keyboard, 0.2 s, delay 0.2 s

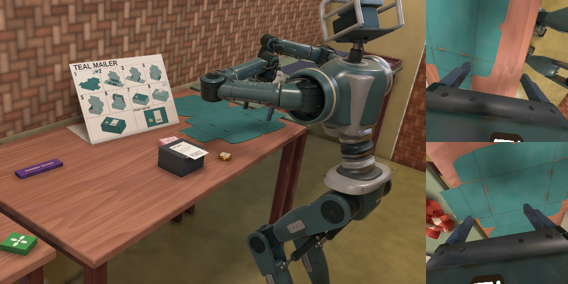R 257 567 1883, -9 99 5, -69 -3 -73, 110. L 239 596 1658, -6 100 5, 72 7 -69, 110. Base. Camera 723, 4 41 91, 99 -10 0

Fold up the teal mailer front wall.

B 2 -2 -0.1
